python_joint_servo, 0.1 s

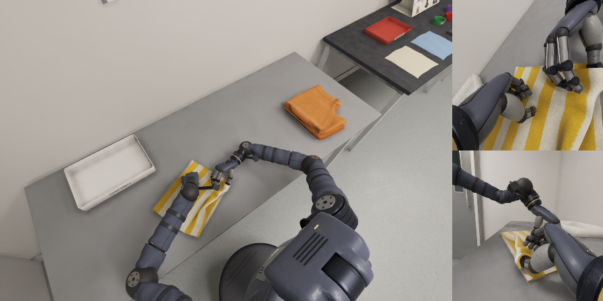R joints 35 46 -48 80 141 -68 -61, 468 -133 832, -37 71 -59, 44 70 56, 26, tips 15 27 124, 21 67 125, 4 67 125, -13 68 122, -28 70 110. L joints 69 18 -83 92 47 -61 42, 558 -56 820, 1 0 -100, -80 60 -1, 26, tips 15 -27 124, 21 -68 125, 4 -68 125, -13 -67 122, -28 -69 109. Torso joints 626. Base. Camera 177 139 1817, 36 -37 -86, -72 -69 0
right.servo_j([0.612, 0.797, -0.838, 1.397, 2.460, -1.186, -1.057])
right.gripper.move(0.026)
right.move_thumb(0.015, 0.027, 0.124)
right.move_index(0.021, 0.067, 0.125)
right.move_middle(0.004, 0.067, 0.125)
right.move_ring(-0.013, 0.068, 0.122)
right.move_little(-0.028, 0.070, 0.110)
left.servo_j([1.211, 0.315, -1.450, 1.600, 0.813, -1.069, 0.729])
left.gripper.move(0.026)
left.move_thumb(0.015, -0.027, 0.124)
left.move_index(0.021, -0.068, 0.125)
left.move_middle(0.004, -0.068, 0.125)
left.move_ring(-0.013, -0.067, 0.122)
left.move_little(-0.028, -0.069, 0.109)
torso.move(0.626)
base.move(0.000, 0.000, 0.000)

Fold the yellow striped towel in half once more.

right.servo_j([0.599, 0.808, -0.832, 1.411, 2.463, -1.185, -1.062])
right.move_thumb(0.015, 0.026, 0.124)
right.move_index(0.021, 0.068, 0.125)
right.move_ring(-0.012, 0.068, 0.122)
right.move_little(-0.028, 0.069, 0.110)
left.servo_j([1.208, 0.314, -1.451, 1.595, 0.813, -1.067, 0.727])
left.gripper.move(0.027)
left.move_thumb(0.015, -0.027, 0.125)
left.move_middle(0.004, -0.069, 0.126)
